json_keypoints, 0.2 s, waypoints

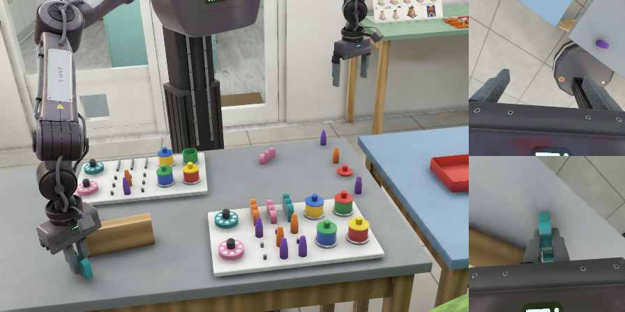R 445 -596 35, 0 0 -100, 26 -97 0, 13. L 283 348 173, 0 0 -100, 0 -100 0, 110. Base. Camera 1279 -733 686, -74 47 -47, 56 83 -5
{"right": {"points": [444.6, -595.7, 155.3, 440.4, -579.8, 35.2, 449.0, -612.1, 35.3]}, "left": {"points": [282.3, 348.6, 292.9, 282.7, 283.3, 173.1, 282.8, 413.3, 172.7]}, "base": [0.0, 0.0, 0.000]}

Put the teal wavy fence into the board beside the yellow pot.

{"right": {"points": [443.8, -596.5, 198.8, 441.2, -586.7, 78.8, 446.3, -606.0, 78.8]}, "left": {"points": [281.6, 348.9, 293.0, 282.2, 283.5, 173.2, 282.3, 413.5, 172.7]}, "base": [0.2, -0.1, 0.000]}
